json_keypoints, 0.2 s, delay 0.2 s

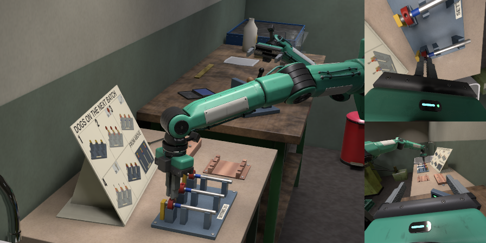R 591 -9 296, -19 98 -7, 98 19 7, 110. L 375 939 96, 0 0 -100, -97 25 0, 8. Base. Camera -426 2154 812, 51 -79 -33, -83 -56 6
{"right": {"points": [613.8, -127.1, 304.5, 527.9, -21.9, 291.2, 655.1, 2.9, 300.7]}, "left": {"points": [375.3, 939.3, 216.0, 361.7, 942.4, 96.0, 389.3, 935.3, 96.0]}, "base": [0.0, 0.0, 0.000]}

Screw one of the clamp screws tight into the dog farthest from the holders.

{"right": {"points": [613.5, -126.9, 304.6, 527.6, -21.7, 291.3, 654.9, 3.1, 301.0]}, "left": {"points": [375.0, 938.3, 215.9, 354.3, 939.0, 95.9, 395.8, 938.1, 95.9]}}
